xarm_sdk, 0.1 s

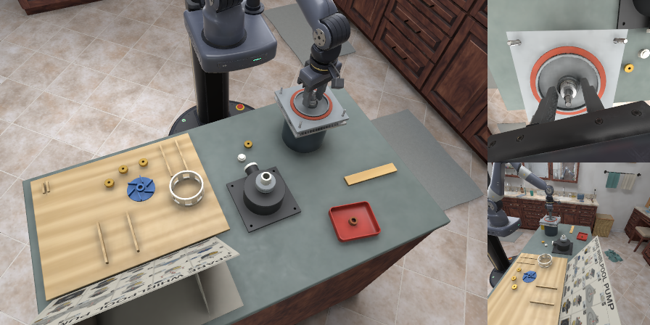R 505 128 1030, 0 0 -100, 28 -96 0, 40. Base. Camera 1113 -317 1782, -51 21 -83, 33 94 3
arm.set_servo_cartesian([504.8, 128.5, 1029.5, 179.8, -0.2, 16.4])
arm.set_gripper_position(313)
base.move(0.0, 0.0, 0.0)

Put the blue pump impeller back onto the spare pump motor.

arm.set_servo_cartesian([504.6, 128.5, 1034.8, 179.8, -0.2, 16.4])
base.move(0.0, -0.1, 0.0)
